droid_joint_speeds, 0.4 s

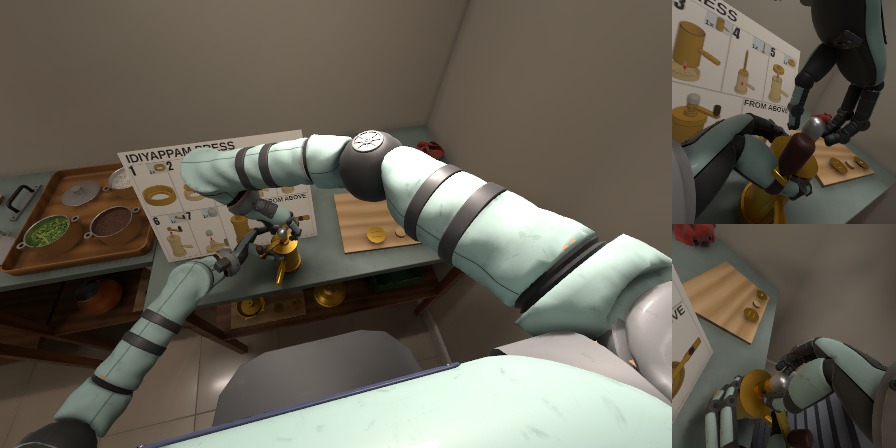R joints 87 -2 -88 51 150 -143 -120, 409 34 163, -1 0 -100, -41 -91 0, 32, tips 13 17 105, 20 62 106, 6 62 106. L joints 10 29 -32 97 93 -32 25, 411 43 113, -11 -93 -34, -99 11 0, 57, tips 13 -3 105, 20 -74 106, 5 -71 105. Torso joints 362. Base. Head -13 54. Camera 78 -13 661, 55 -13 -83, -22 -98 1

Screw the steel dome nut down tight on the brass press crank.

[0.00, 0.00, 0.00, 0.00, 0.00, 0.00, 0.00, 0.82, 0.000, 0.017, 0.000, 0.000, -0.024, 0.000, 0.000, -0.021, 0.000, 0.00, 0.00, 0.00, 0.00, 0.00, 0.00, 0.00, 0.48, 0.000, 0.000, 0.000, 0.000, 0.000, 0.000, 0.000, 0.000, 0.000, 0.000, 0.000, 0.000, 0.000, 0.00, 0.00]
